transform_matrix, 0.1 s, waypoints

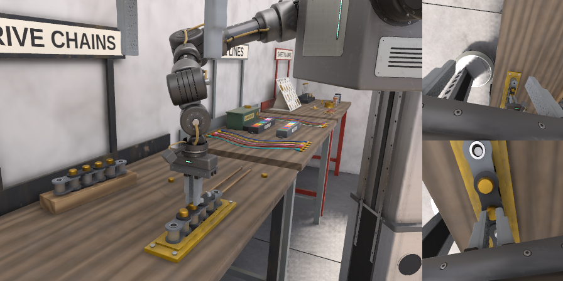R 423 -5 86, 1 0 -100, 84 -55 1, 12. L 477 379 449, 0 0 -100, 77 -64 0, 110. Base. Camera 470 760 440, -11 -96 -25, -99 11 3
right matrix: 0.548 0.836 0.007 0.423 0.836 -0.548 0.000 -0.005 0.004 0.006 -1.000 0.086; gripper: 0.012
left matrix: 0.644 0.765 -0.002 0.477 0.765 -0.644 -0.003 0.379 -0.004 0.000 -1.000 0.449; gripper: 0.110
base: 0.000 0.000 0.000

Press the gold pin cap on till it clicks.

right matrix: 0.544 0.839 0.000 0.423 0.839 -0.544 0.001 -0.005 0.001 0.000 -1.000 0.074
left matrix: 0.653 0.757 0.002 0.481 0.757 -0.653 -0.002 0.380 0.000 0.003 -1.000 0.448
base: 0.001 0.000 0.001
